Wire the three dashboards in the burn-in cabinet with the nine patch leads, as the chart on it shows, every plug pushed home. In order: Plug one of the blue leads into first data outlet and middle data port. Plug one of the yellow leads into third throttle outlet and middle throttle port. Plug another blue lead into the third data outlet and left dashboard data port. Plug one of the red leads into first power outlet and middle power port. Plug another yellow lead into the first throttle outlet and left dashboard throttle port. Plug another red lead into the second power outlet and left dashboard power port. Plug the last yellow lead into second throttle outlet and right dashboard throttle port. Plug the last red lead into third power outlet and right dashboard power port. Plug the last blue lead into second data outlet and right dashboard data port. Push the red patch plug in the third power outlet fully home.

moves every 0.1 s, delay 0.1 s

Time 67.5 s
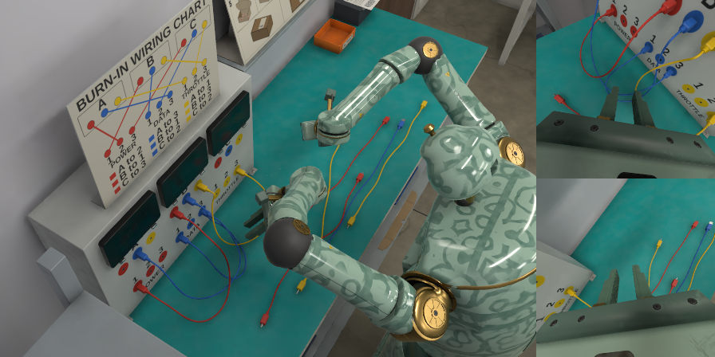C552 R534789520488574566599500517025e596730526 L489805448434574491487500599025e511729392

hold
hold
R502506502500502500500 L505499497500497500500
R504514505500504500500 L510500494500494500500
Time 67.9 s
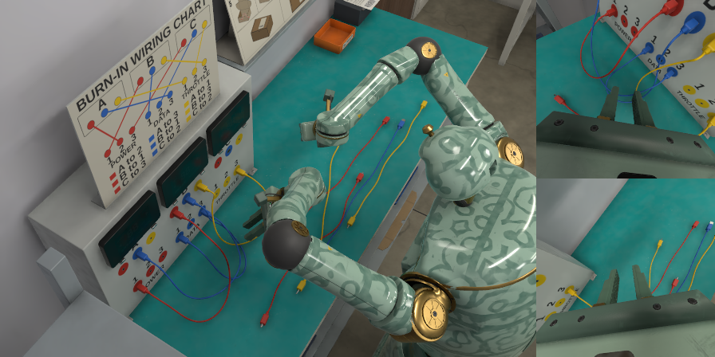C552 R534789520488574566599500517025e595730526 L488805448434574491487500599025e511729391

R508525510500506500500 L518500492500489500500
R511533514500509500500 L524501489500485500500
R513538517500511500500 L527504487500483500500
R513537519500511500500 L527508487500482500500
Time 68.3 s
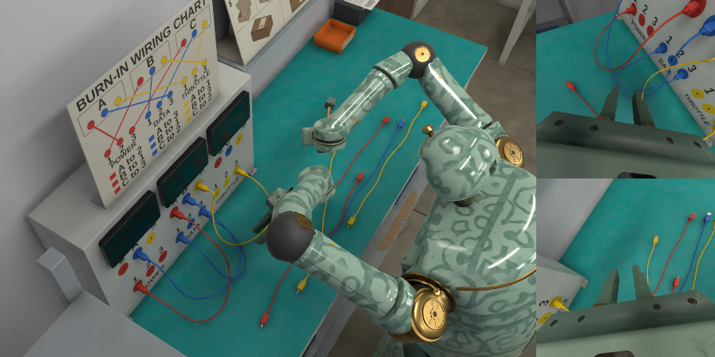C552 R537801525496574567600500506025e594735528 L496806444436574480470500595025e512728395

R517532524500511500500 L527512487500481500500
R521525529500511500500 L526515488500481500500
R524519532500511500500e517515520 L525517488499482500500
R525516535500511500500 L525517488499482500500
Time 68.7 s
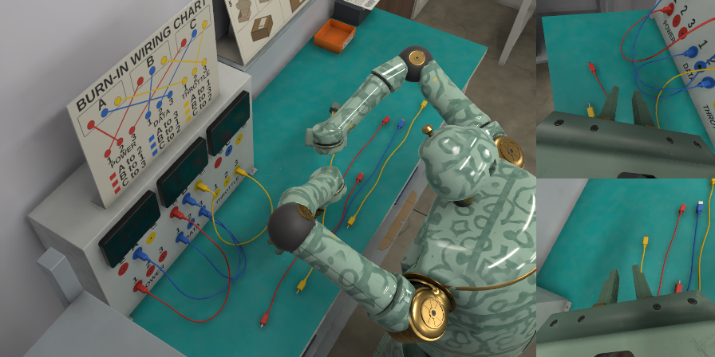C552 R544813536507574567600500490025e595742534 L507811439444574464446500584025e513731402

R526515536500511500500 L525517488500481500500
R526514536501511500500 L525518488500481500500
R525515535501511500500 L525518488500482500500
R523516533500511500500 L524518489500483500500
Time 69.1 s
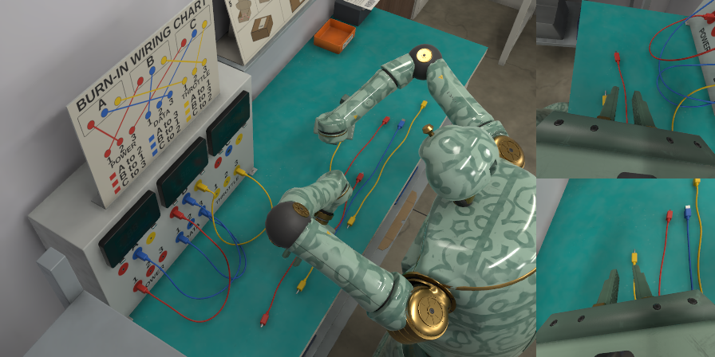C552 R555820551517574565597500474025e603747541 L517819434455574450426500567025e512738408

R519520526500509500500 L519522490500484500500e492529506
R513522517500507500500 L514525493500487500500
R506520508 L507522495500491500500
R502515503500502500500 L503516498
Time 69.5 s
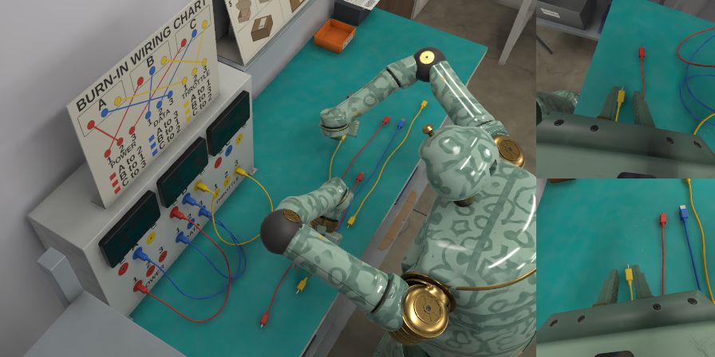C552 R561829560525574562593500463025e608753546 L524828430466574442413500550025e509749411

R501507500 L501509500501498499500
hold
L500500500500500500500
hold
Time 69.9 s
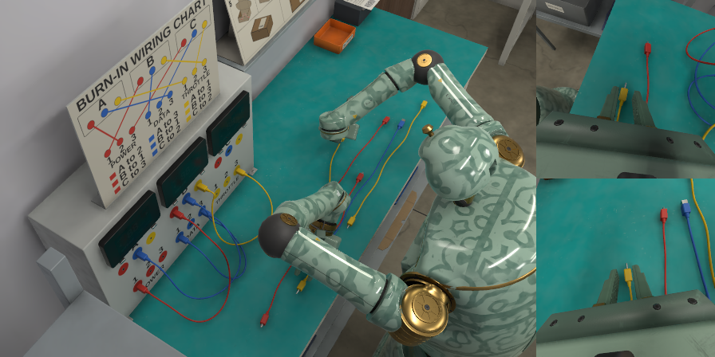C552 R562832561526574562592500462025e608756546 L525832430468574441412500547025e508753411

hold
R501505500500502500500 L500505498500501500500
R501512500500505500500 L500511497500502500500
R501517500500505500500 L500516498500503500500
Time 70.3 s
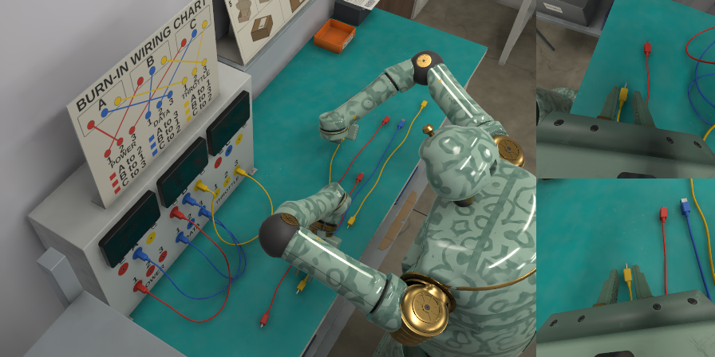C552 R562833561527574561592500460025e607756546 L525833430467574441413500549025e509753412

R501518500500504501500 L500518499
R501514500 L501514499
R501510499500501500500 L501510499500501500500
hold
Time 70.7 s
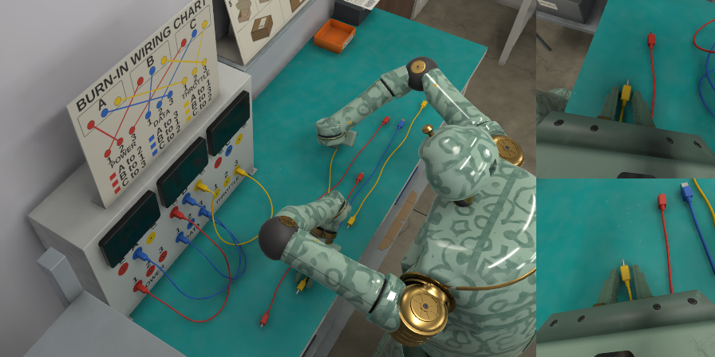C552 R562840561529575560590500456025e605761546 L525840430466574442414500551025e508758413

hold
hold
R501499500500500500475 L501500500500500500475
hold
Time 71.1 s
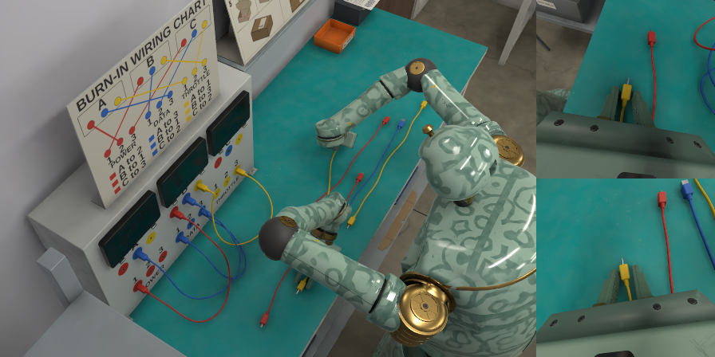C552 R562841561530574560589500455024e605762545 L524840430465574442414500551025e508759414

hold
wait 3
R499494498 L501495500
R497488496500499500500 L501488501501501500500
R493476491501496500500 L498479502501504500500
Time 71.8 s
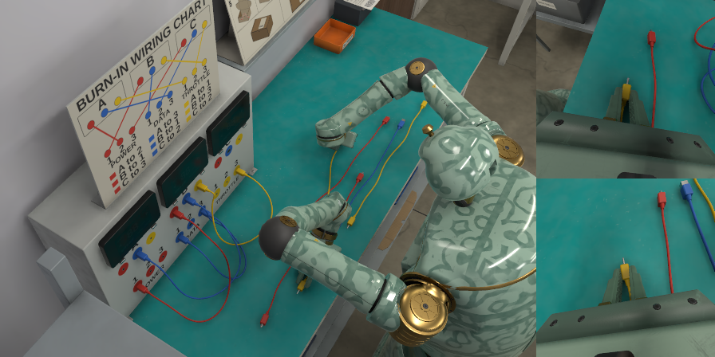C552 R562840561530574560589500455014e605762545 L525840430465574442414500551014e508758414

R489467486501493500500e500481497 L494471502500507500500
R484460480500489500500 L489467501499512500500
R479457477500485500500 L485464500500516500500
R477455475500484500500 L483464498500518500500
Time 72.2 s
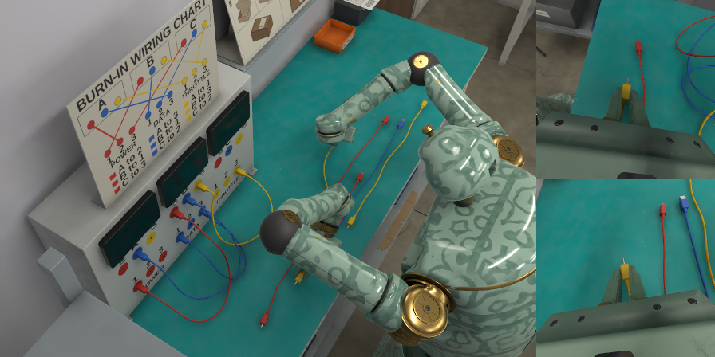C552 R557828556524574563593500465014e604754544 L522829431460574446420500560014e509748411

R477455474500484500500 L482464498500519500500
R475459472500483500500 L482465498499519501500
R472464470500483500500 L481465498500518501500
R469470466500483500500 L478468497500518500500e504474466
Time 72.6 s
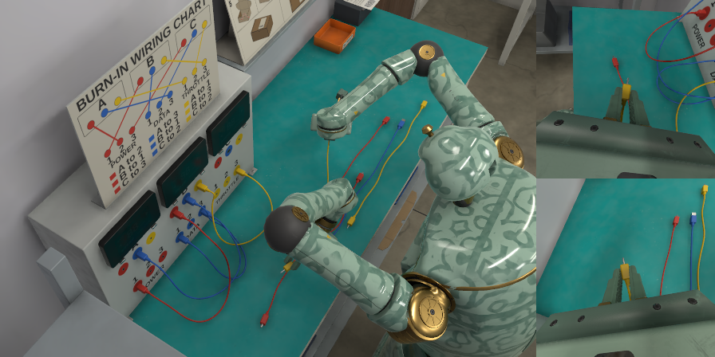C552 R547810545508574567599500488014e602742539 L515815430447574459439500579014e512733402

R467475463500483500500 L474471497500518500500e502479462
R465478461500483500500 L470475497500519500500e501484459
R466479461500483500500 L468477497500519501500
R466481461499483500500 L467479497500519501500e499495456
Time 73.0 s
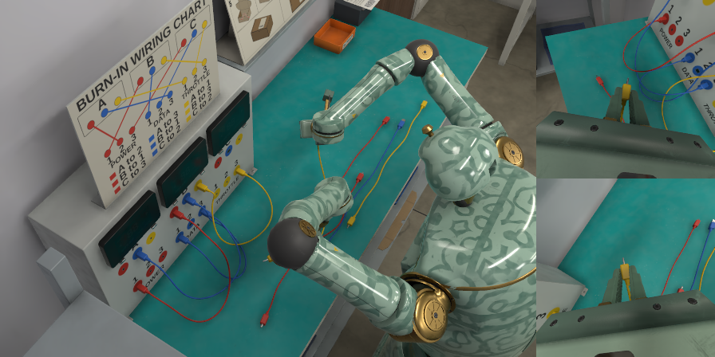C552 R534799530492574567599500512014e596735530 L504803429438574475462500593014e513724387

R465483460499483500500 L466479497500519500500e495506453
R464490459500483500500 L466482497500519500500e491517451
R463496458500482501500 L465485496500518501500e492520454
R463500458500482501500 L463491496500518501500e494522457
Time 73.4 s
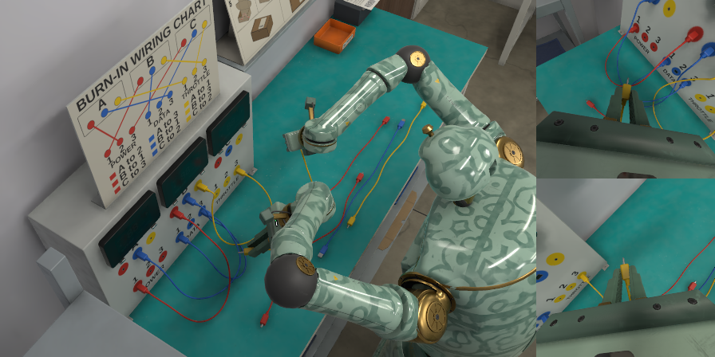C552 R519792513477575562593499536014e588733521 L490794428434575493489500599014e511725367

R464501459500483501500 L462495497500519501500e495526459
R464507460500483501500 L461498496500519500500e496530462
R465513463500483501500 L460499496500519500500e499528465
R468524469499482500500 L461497497500519500500e502522471
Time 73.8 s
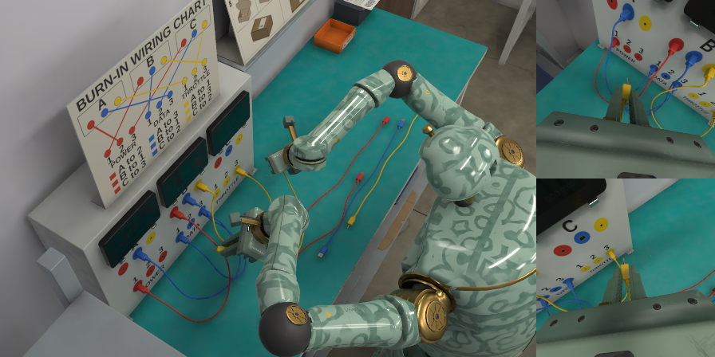C552 R504793496462574555582500557014e579737511 L474792427434574510515500599014e509736350

R471533474499482500500 L463493497501519501500
R473539479500483501500 L465490498501518501500
R474541482500485501500 L466489499501516500500
R475538491500488501500 L469495504500512500500
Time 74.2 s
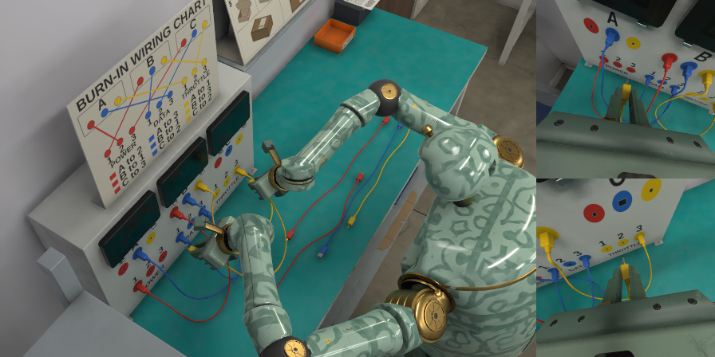C552 R491805485450575544565500576014e572748506 L458790425439574528541500591014e510744340

R475532500500492501500 L472502508500508501500
R476525508499496500500 L476510512500504501500
R478519513 L479514512
R483514513 L484512511
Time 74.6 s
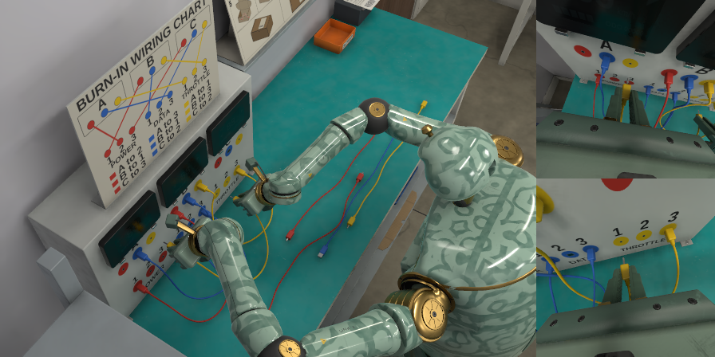C552 R480819483445575537555500583014e568760503 L446790428443574536553500585014e508746343

R489509510501500501500 L490508508
R496504505 L496503504
hold
hold
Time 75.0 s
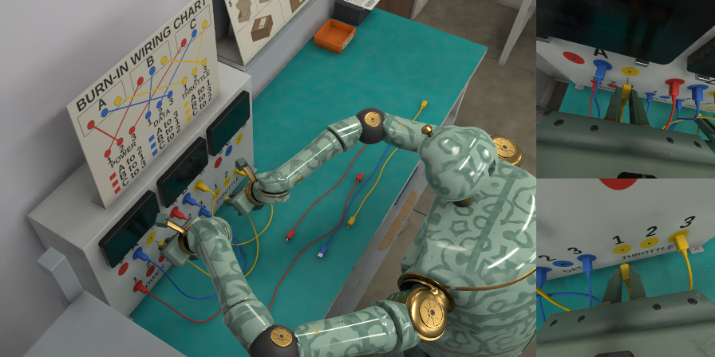C552 R475823487444574537555500584014e567765501 L440794431443574536553500585014e505748348

hold
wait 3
R497499502 L498499501
R495499504 L496500503
R495499504 L496500504
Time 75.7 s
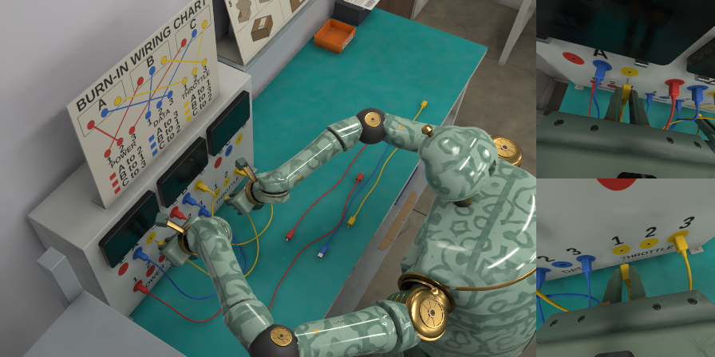C552 R475823487444574537555500583014e567765501 L440794432443574536553500585014e505748348

R496499503 L496499503
R496499502 L497498502
R496499502 L498499502
R495500503
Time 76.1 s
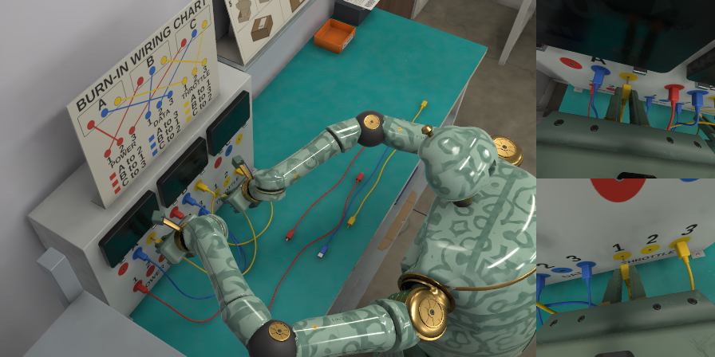C552 R472823489444574537555500583014e566766499 L438794433443574536553500585014e505748350

R494500505 L499499500
R492500506 L497499502
R491500507 L493500504
R490500507 L491500506
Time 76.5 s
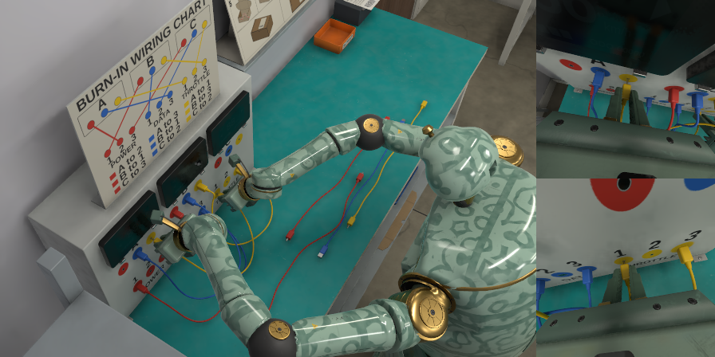C552 R470823490445575537555500583014e566768497 L438794433443574536553500585014e504748351

R488501509 L489500507
R490501507 L489501507
L487501508
L487501508
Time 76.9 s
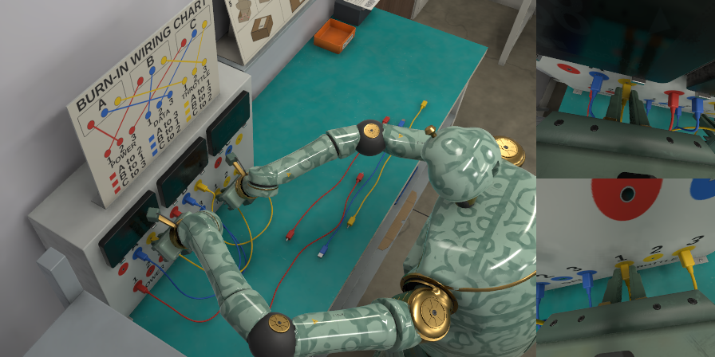C552 R469823491446575537555500583014e565769495 L436794434444575535552500585014e503748354

hold
hold
R496501503 L496501502
R501501500500500502511 L501501499501500502511
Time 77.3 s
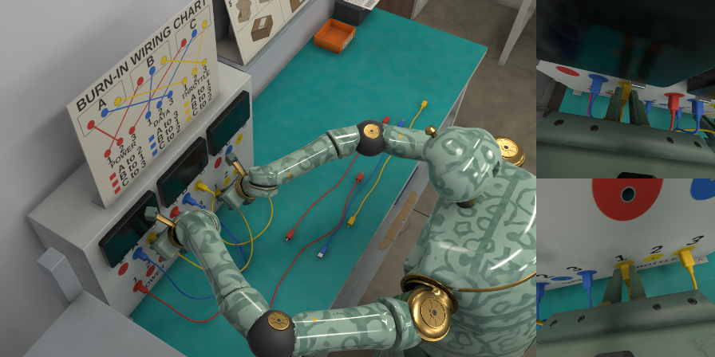C552 R469823491446575537555499583014e565769495 L435794435444575535553500585014e503748355

R502501500 L502501499
hold
hold
hold
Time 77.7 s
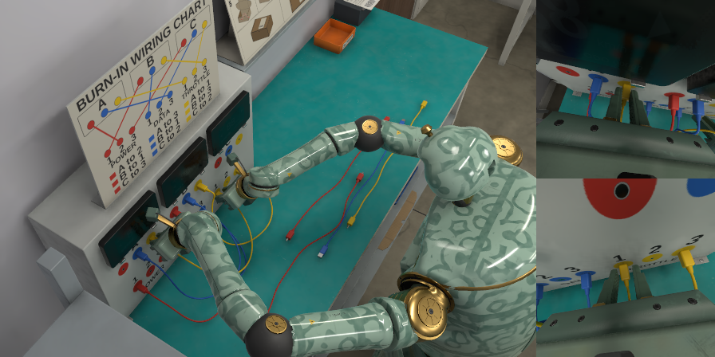C552 R469824491445575537556500583025e565768497 L435794435443574535552500585014e503748353

hold
R501498499 L502498499
R505493497e502498505 L504495497
R510487494 L507490495
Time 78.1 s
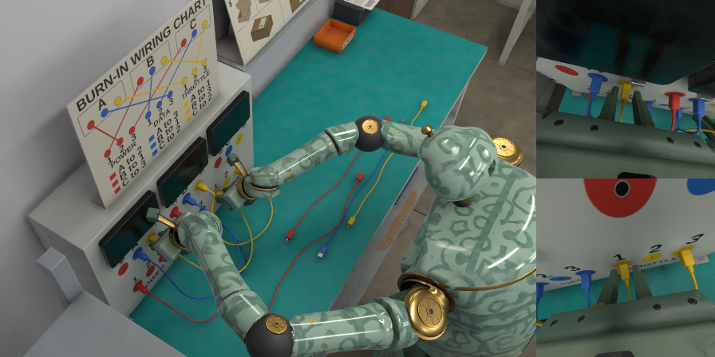C552 R469824491444575537555500583025e565768497 L435795435443574535553500585025e503748353

R517478492500501500500 L513484493
R524471490500503500500 L519480491500499500500
R531464493500506500500 L524481491500496500500
R536462496500510500500 L528486494500493500500
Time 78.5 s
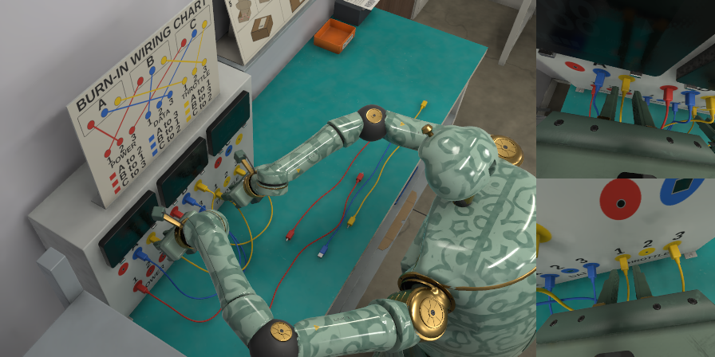C552 R476816488445574538557501582025e568761502 L440789432443574535552500585025e506746349

R539461501500513500500 L531492497500489500500e507486496
R540463504500515499500 L533497499500487500500
R541472511500516499500 L534500501500485500500
R541483518500516499500 L533502503500485500500
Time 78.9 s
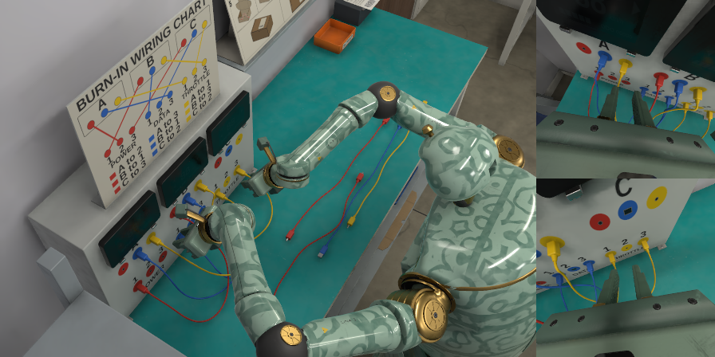C552 R491800487451574546569501572025e573746506 L452785430438574527540500592025e509741347

R541496528500516499500 L531506508499485500500
R542506534500516499500e517494526 L529510512499485499500
R542511537500516500500 L527513515500485499500
R542512538500516500500 L526515517500485500500
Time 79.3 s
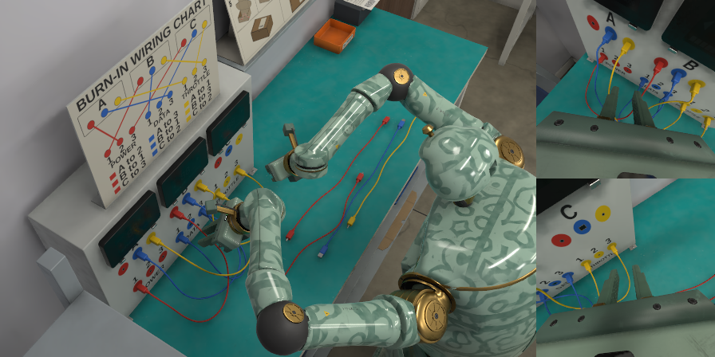C552 R508797497463574555583501555025e580738514 L465788433434574513519500598025e508735355

R542511537501515499500 L526515517500486500500
R543512538500516499500 L526515518500486500500
R543512538500516499500 L525515517500485500500
R543512538500516499500 L526516518500485500500
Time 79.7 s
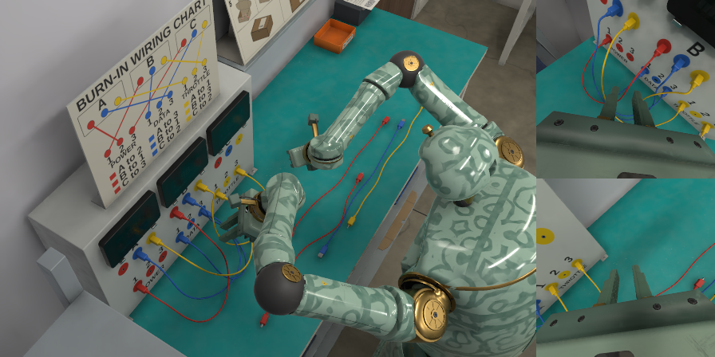C552 R524802512475574562593501537025e588738525 L476794440433574499498500600025e507731372

R542512537500515500500e524504523 L526515517500485500500
R542511536500516500500e525506523 L526515517500486499500
R541511537500516499500e525506521 L525515517500486499500
R541511537500515499500e528507521 L525515517500486500500
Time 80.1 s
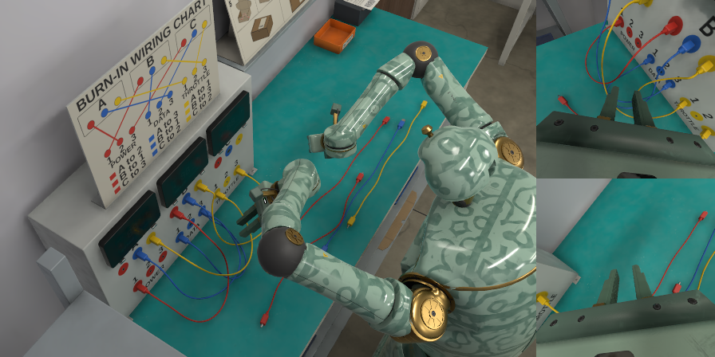C552 R542808528489575566599501515025e599739535 L486801448435574484476500597025e509732391

R543511537501515500500 L526516517500485500500
R542512536500515500500 L525516517500485500500
R541510536500515500500 L525515517500485500500
R541511536500515500500 L525515516500486500500
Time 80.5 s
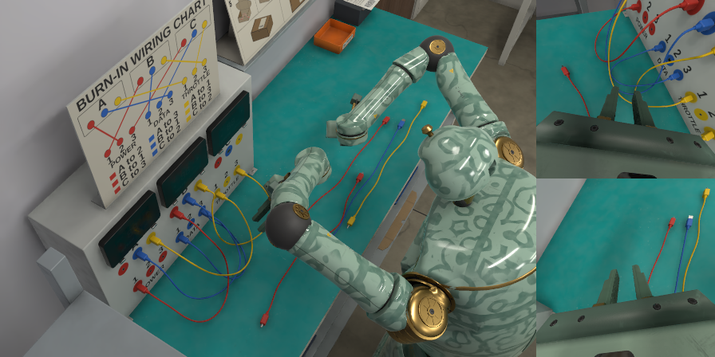C552 R559812543504575567600501494025e611742543 L497808455440574470456500590025e513737408

R542511536501515499500 L525516517500486500500
R541511536501515499500 L525516517500486500500
R541511536501516500500 L525517516500485500500
R541511536500516500500 L525517516501485500500
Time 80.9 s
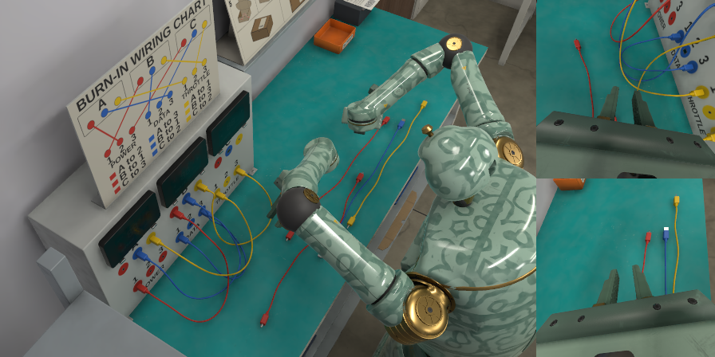C552 R576817559518574564596500473025e625745549 L507815462447574458438500579025e519743422

R541511536500515500500 L523518515501486500500
R539512534500514500500 L520520513500487500500
R532517528501512500500 L514523509500489500500
R523521520501510500500 L508524505500492500500
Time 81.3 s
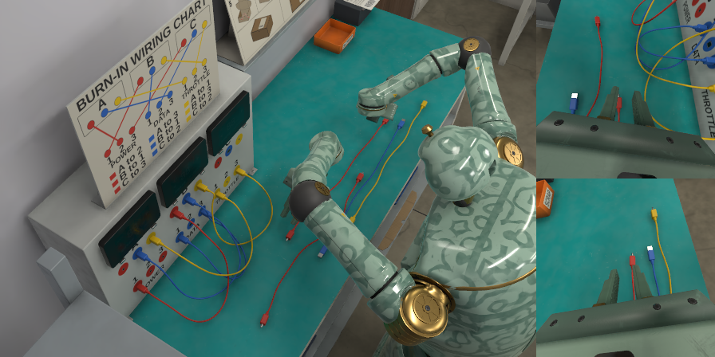C552 R593823574531575558588500452025e639750552 L516822468457574448423500564025e525752433

R513520510501506499500 L503521502501495500500
R505516504500503500500 L501515500501497500500
R501508500 L500507499
hold
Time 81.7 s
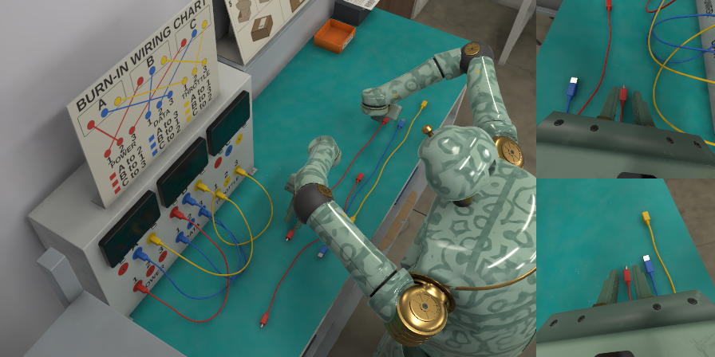C552 R599831579538574555583500444025e641755553 L518831470462574445417500557025e527760436

hold
hold
R499505500500502500500 L500505499500497500500
R499512500500504500500 L500511498500495500500
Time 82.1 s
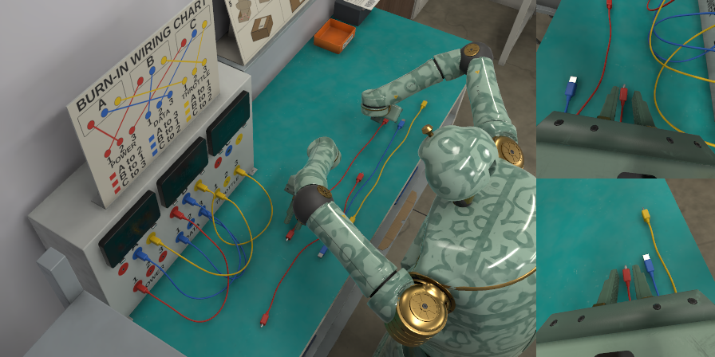C552 R599832579538574555582500443025e641755553 L518832470462574445417500556025e527760436

R499517500500504500500 L500517498500494500500
R500517500500503500500 L500518498500495500500
R500514500500502500500 L500514499
R500509500 L500509500
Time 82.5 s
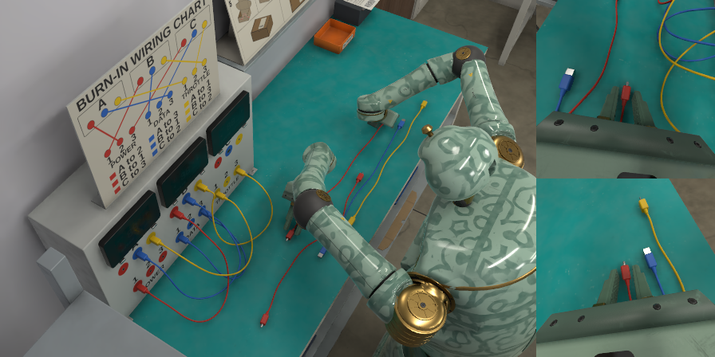C552 R599839580541574553579500439025e637758554 L518839469467574442413500550025e527766437

R500504499 L500505500
R501501499
hold
R501499500500500500475 L500499499500500500475
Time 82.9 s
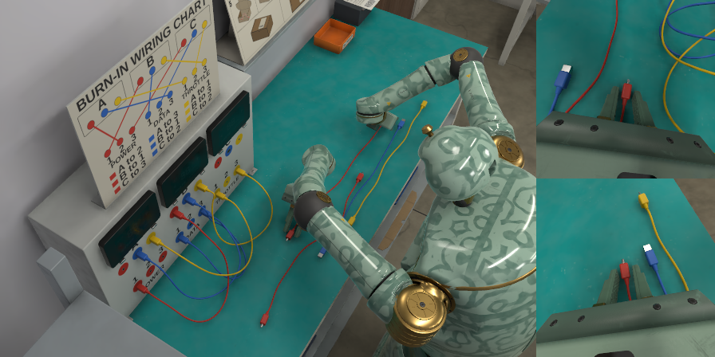C552 R599841579541574553579500439025e636760554 L518841469467574442413500550025e528768437

hold
hold
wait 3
R499495498 L501494501
R498489497 L502488502500501500500
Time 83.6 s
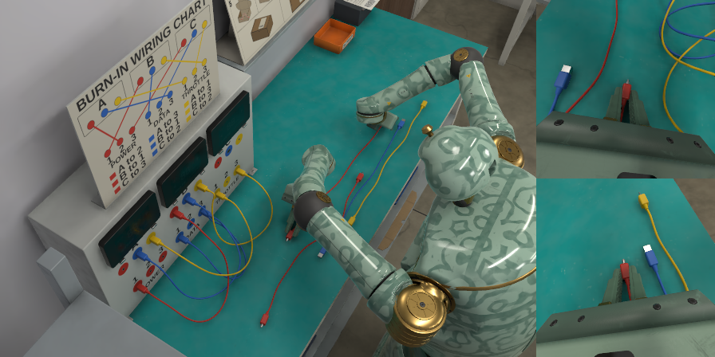C552 R599840580541574553579500439014e636760554 L518841469467574442413500550014e528768437

R496479496500497500500 L501478502500504500500
R493470495500494500500e508487498 L499471502500508500500e497478495
R490461494500491500500 L496465500500512500500e494472490
R488456493500489500500 L494463499500516500500
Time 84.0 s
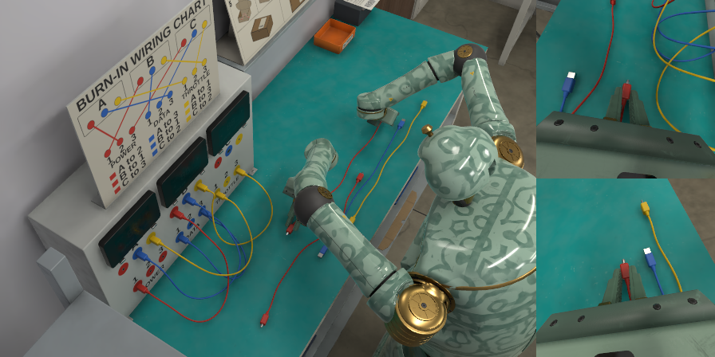C552 R597833578538575554582500442014e638756554 L518833470463574444416500555014e528761436

R487454493501487500500 L493461498500518500500
R486455493501486499500 L493461498500519500500
R482459492500486499500 L491463497499519500500
R476463490500486500500 L489464497499519500500
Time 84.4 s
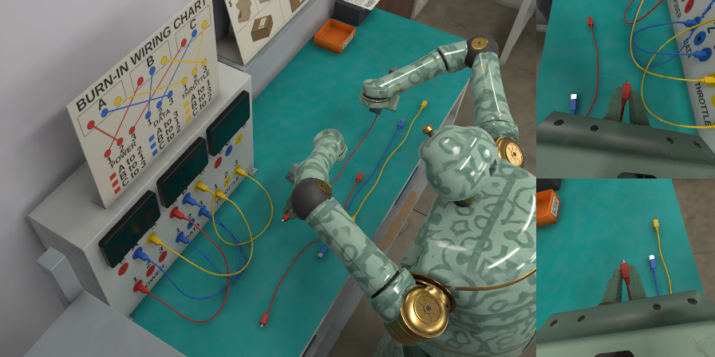C552 R591815575528574561591501458014e642747551 L515817470451574455432500574014e525747431

R469470487500486500500 L484468496500518500500
R464476484500485500500 L478471495500518500500
R460479482500485500500 L473474493500518500500
R459480482500485500500 L471477492500518500500e484485466
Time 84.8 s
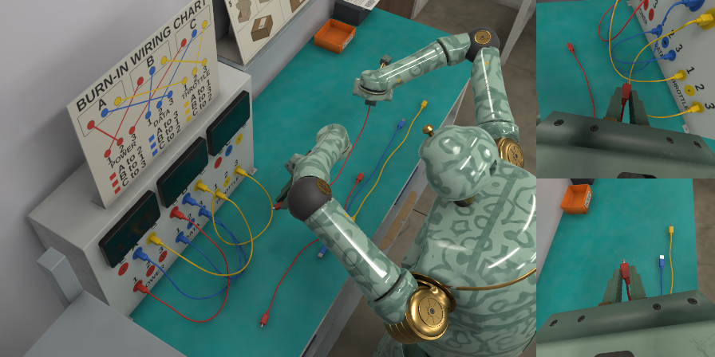C552 R579802570515574565597500477014e638739549 L509804468440574470455500589014e522735421

R461481482500486500500 L470478493500518500500e484489466
R463483483500487501500 L471480493500517500500
R472487487500490501500 L479484495500513501500
R482491491500493500500 L486489496500509501500
